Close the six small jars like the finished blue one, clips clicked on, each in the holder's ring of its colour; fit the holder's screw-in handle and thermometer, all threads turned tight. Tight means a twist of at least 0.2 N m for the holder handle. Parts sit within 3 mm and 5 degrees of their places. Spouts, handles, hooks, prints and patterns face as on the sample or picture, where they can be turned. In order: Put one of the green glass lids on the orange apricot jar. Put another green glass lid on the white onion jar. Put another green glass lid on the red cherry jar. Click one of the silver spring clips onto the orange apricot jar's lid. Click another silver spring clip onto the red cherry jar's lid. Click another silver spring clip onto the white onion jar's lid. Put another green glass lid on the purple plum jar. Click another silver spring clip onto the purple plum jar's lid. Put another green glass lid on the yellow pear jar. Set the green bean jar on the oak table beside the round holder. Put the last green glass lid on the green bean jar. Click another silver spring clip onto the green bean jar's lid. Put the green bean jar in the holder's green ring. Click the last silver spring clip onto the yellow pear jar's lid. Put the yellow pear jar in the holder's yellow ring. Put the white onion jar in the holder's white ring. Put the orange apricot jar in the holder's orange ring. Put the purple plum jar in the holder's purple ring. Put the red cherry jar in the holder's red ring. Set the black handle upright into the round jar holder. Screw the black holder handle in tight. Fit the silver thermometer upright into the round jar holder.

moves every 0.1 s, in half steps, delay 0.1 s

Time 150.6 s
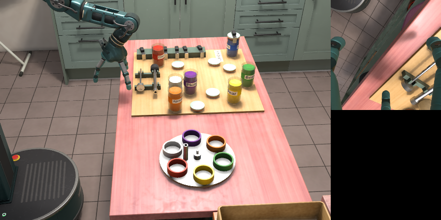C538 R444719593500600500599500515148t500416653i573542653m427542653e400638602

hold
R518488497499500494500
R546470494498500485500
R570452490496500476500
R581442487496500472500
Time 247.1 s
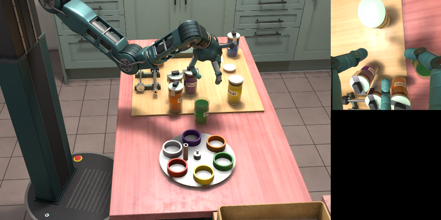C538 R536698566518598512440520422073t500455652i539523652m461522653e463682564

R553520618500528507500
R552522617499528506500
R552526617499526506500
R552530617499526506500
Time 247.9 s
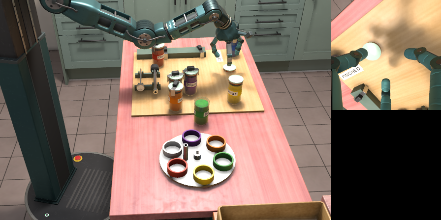C538 R558711617509600505413510452073t500455652i539523652m461522653e473675598

R518536542498510499500
R509524515
hold
R499500497500500500500
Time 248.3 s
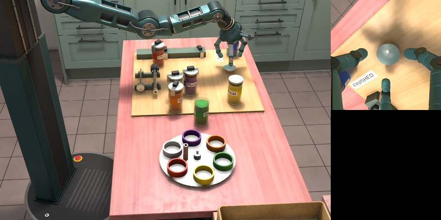C538 R561717625508600503410509458073t500455652i539523652m461522653e476668605

hold
R500502500t500501500i499499500m502499500
R498526499t500502500i497498500m503498500
R498552496t500511498i487493498m513492497
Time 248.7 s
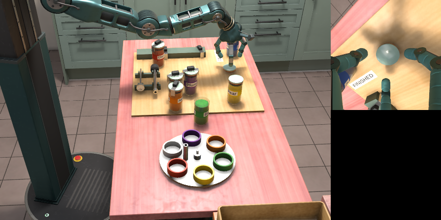C538 R561718625508600503410509458072t500455652i539522652m462522653e476668605

R498552496t500502500i498499500m501499500
R500534500
R500520500
R500512500
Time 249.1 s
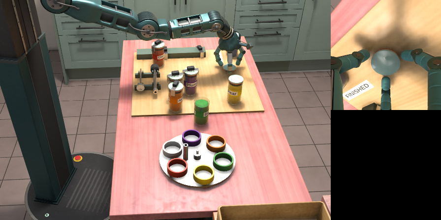C538 R561728625508600503410509458065t500459652i535520652m465520652e475670605

hold
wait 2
R500502500
Rt500504500i497498500m504498500
Rt500510500i492495500m509495500
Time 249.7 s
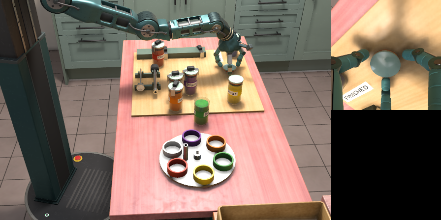C538 R561728625508600503410509458067t500458652i536521652m464521652e475670605

Rt500502500i498499500m503498500
Rt500506499i492496499m508495498
Rt500511497i486492496m514492496
Rt500514496i483490494m517490494
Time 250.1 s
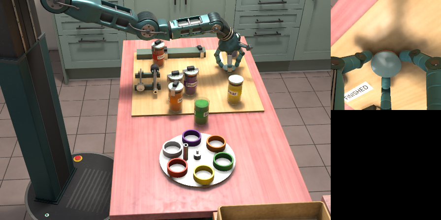C538 R561729625508600503410509458054t500464652i531518652m470517652e475670605

hold
hold
R499490497
R494464487
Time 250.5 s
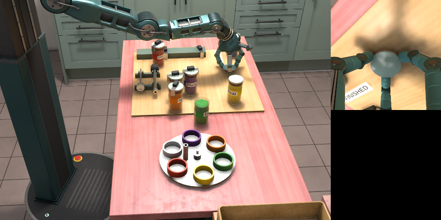C538 R561729625508600503410509458049t500466652i529517652m472516652e475670605

R487446468
R475444442
R465448419
R460456409
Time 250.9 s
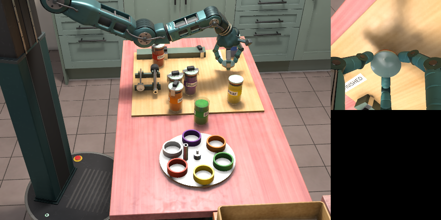C538 R557718616509600503410509458049t500467652i529517652m472516652e473675601

R461462407
R460464406
R460468406
R460470406
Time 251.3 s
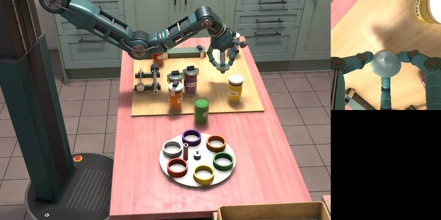C538 R549709596509600503410510458049t500467652i529517652m472516652e469682590

R461472405
R461474405
R459476404
R459478404
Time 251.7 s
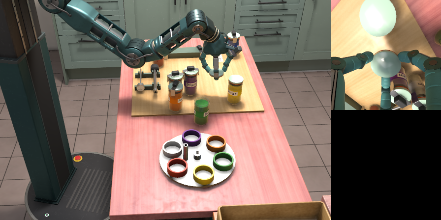C538 R540703575509600503410509458049t500467652i529517652m472516652e466684579

R459482404
R459484404
R460488406
R463496413
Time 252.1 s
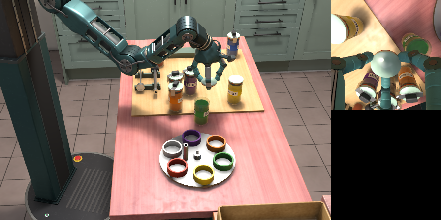C538 R531700553509600503410509458049t500467652i529517652m472516652e462684567

R469506429
R479514454
R490516478
hold
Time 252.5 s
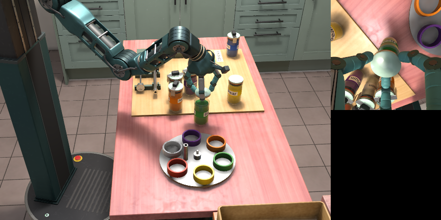C538 R525701540508600503410509458049t500467652i529517652m472516652e458684558

R500502500
hold
hold
R501516503
R501532503
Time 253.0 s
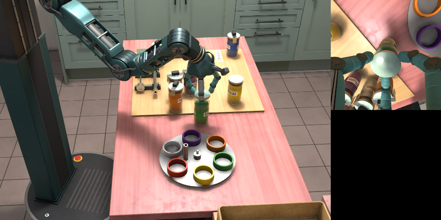C538 R525702539508600503410509458049t500467652i529517652m472516652e458684558

R501530503
R500518500
R500510500
R500506500
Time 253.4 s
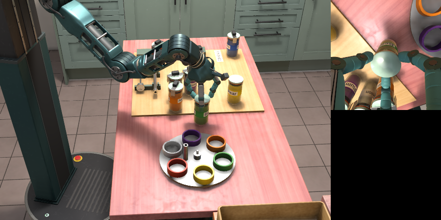C538 R525708540508600503410509458049t500467652i529517652m472516652e456687559

hold
R500502500
hold
hold
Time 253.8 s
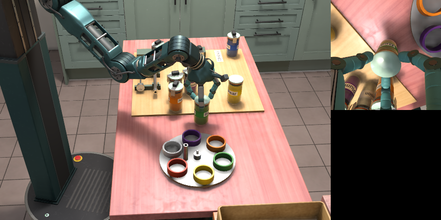C538 R525709540508600503410509458049t500467652i529517652m472516652e456687559

Rt500511497i486492495m513493495
R500502500t500505499i494496498m506497498
Rt500499500i501500500m500500501
R500500500m499500500
R500498500t500499500i501501500m499501500
R500496500t500498500i502501500m498501500
R500482500t500497500i503502500m497501500
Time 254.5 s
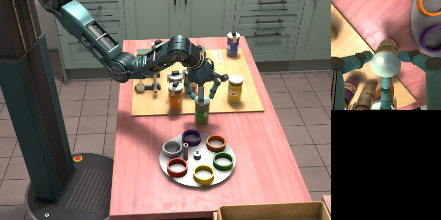C538 R525709540508600503410509458053t500464652i530517652m470517652e456687559

R500470500i502501500
R499476502i502501500m498501500
Rt500499500m498501500
hold
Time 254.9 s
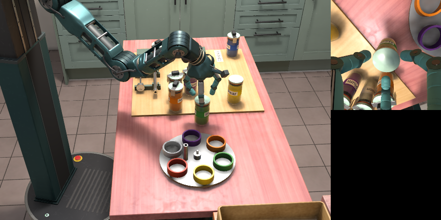C538 R525704540508600503410509458059t500462652i533519652m468519652e457685558

hold
R518484532499498502500t500502500i498499500m502499500
R533468568499494502500t500508500i494496500m507496500
R544472596497490501500t500511500i490495500m510494500
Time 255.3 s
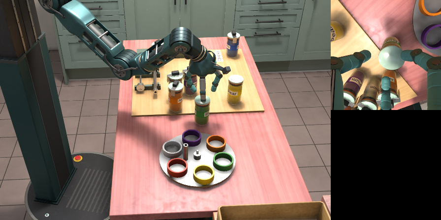C538 R528702545508600503410508457058t500462652i533519652m468519652e459685560

R546486611499488502500t500511500i491495500m510494500
R541494620498488503500t500504500i497498500m503498500
R535496621499488502500t500504499i495497499m505497499
R530500622499488502500t500502500i499499500m501499500
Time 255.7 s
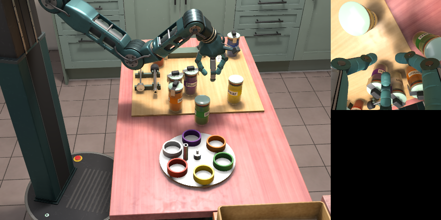C538 R536699569506600502414506449038t500473652i524514652m477513652e466681571

R523504621499488502500t500504501i497498501m503498501
R517506624499488502500t500499500i500500501m500500501
R511506625499488502500t500505498i493496497m508496497
R504508625499488502500t500501500i498499500m501499500
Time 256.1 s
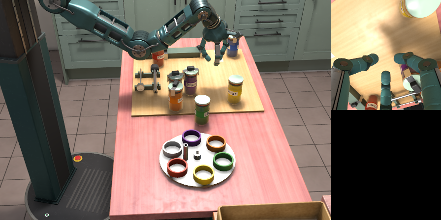C538 R541700596504600501419504441032t500476652i522513652m479512653e470680586

R500510625499488502500t500504499i495497498m505497498
R494512623499488502500t500507497i491495496m509495496
R489514623499488502500t500499501i501501501m498501501
R482518623502488501500
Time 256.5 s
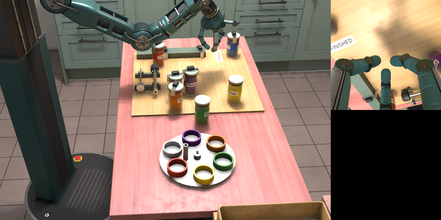C538 R540702623502600500425502434016t500482650i514508649m487507649e470679601

R477520620502488501500
R472526612499490502500
R471528602499490502500
R476530572
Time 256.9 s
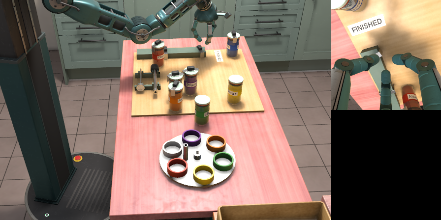C538 R535707649500600500431500428028t500478653i519511652m481511652e467679615

R486528538500496500500
R495516516
hold
R501500498
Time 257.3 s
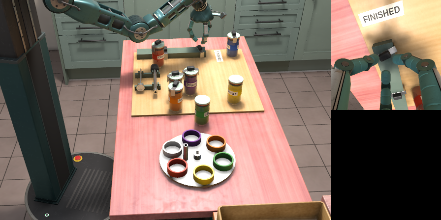C538 R532712657500600499432500426028t500478653i519511652m481511652e464680621

hold
hold
hold
R498528499502500501500
R496552500
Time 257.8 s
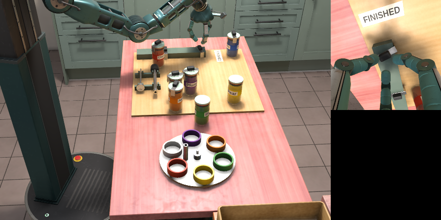C538 R532712657500600500432500426028t500478653i519511652m481511652e464680620

R497550498
R500530500
R500514500
hold
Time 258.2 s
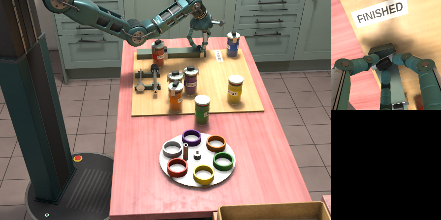C538 R532721657499600500432500426028t500478653i519511652m481511652e462684619

hold
Rt500505500i496498500m504498500
hold
Rt500505500i496498500m505497500
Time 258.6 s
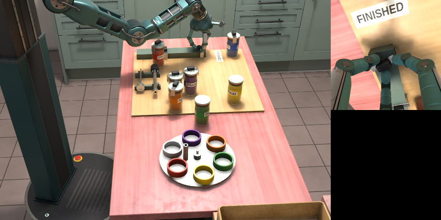C538 R532721657500600500432500426024t500480653i518510652m482510653e462684619

Rt500504500i496498500m504498500
Rt500509496i490494495m511494494
Rt500519489i477487485m524486484
R501482498500502500500t500525484i472484478m530482476
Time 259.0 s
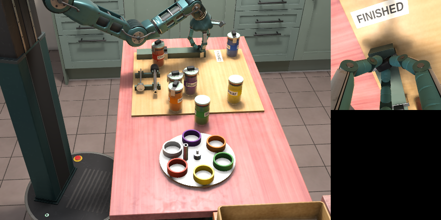C538 R531722657500600500432500426015t500484652i513508651m486508652e462684619

R502448497t500518489i480488486m523486484
R510430473500504500500t500515492i484491490m520488487
R521438436500510500500t500516491i483490489m522487485
R528452407500514500500t500518490i481489488m524486484
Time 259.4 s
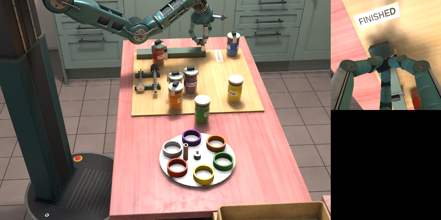C538 R533711653500600500430500428013t500485651i511507650m486508652e464681619

R528462395500516500500i481489487m524486483
R525470393500518500500t500519489
R519474394500518500500m524485483
R515476394499516502500m524485483
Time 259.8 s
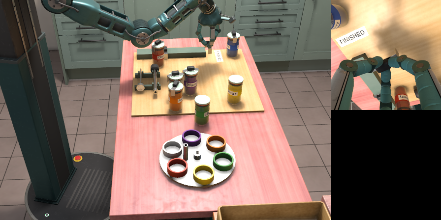C538 R539703630500600501422501438013t500485651i511507650m486508652e469679609

R511478391499516502500
R507478391500518500500
R501480390500518500500
R496482389500516500500
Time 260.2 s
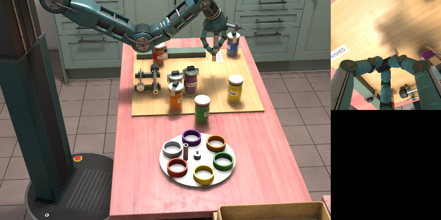C538 R541698606500600501414500448013t500485651i511507650m486508652e471678596

R494484390498518499500
R488486391499518502500i481489488m524485483
R482486392499518502500m524485483
R478488392500518500500m524484483
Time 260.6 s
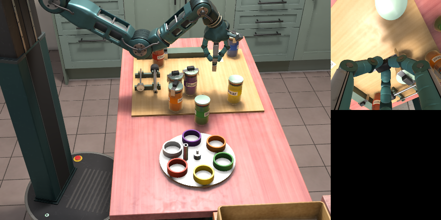C538 R539695582500600501408500460013t500485651i511507650m486508652e471677584

R474490391500518500500m524484483
R468492393499518502500m524484483
R464494395499518502500m524484482
R461498400500518500500i482490488m523484482
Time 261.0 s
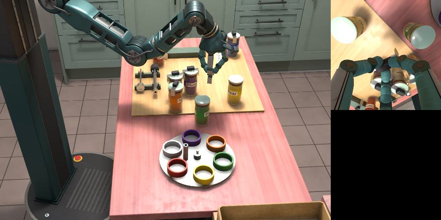C538 R533693558500600501404500473013t500485651i511507650m486508652e469677571

R459506408498516499500m523484483
R466512427497512501500m523484483
R476518455499508502500i481490488m524484482
R488516478500504500500m524484482
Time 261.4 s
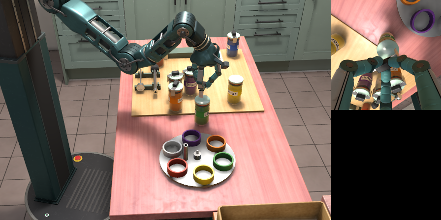C538 R525694540500600500401500484013t500485651i511507650m486508651e464679561

Rm524484482
Rt499519489m524484482
Rt499519489m524483482
Rt499519489m524483482
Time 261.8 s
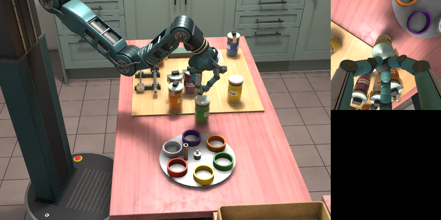C538 R524696539500600501401500485013t500485651i511507650m486508651e462680559

R502510501t499519489m523483482
R504530500500498500500t499519489m523483482
R504540500t499519489m523483482
R502532501t499519489m523483482
R500520500t499519489m523483482
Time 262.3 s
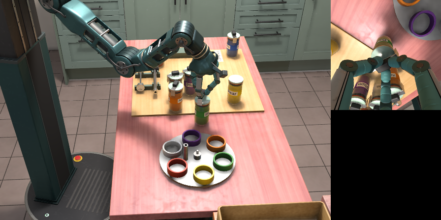C538 R525701539500600501401500484013t500485651i511507650m486508651e461683560

R500512500t499519489i482490489m523483482
R500510500t499519489m523483482
R500512500t499519489m523483482
R500514500t499519489m523483482
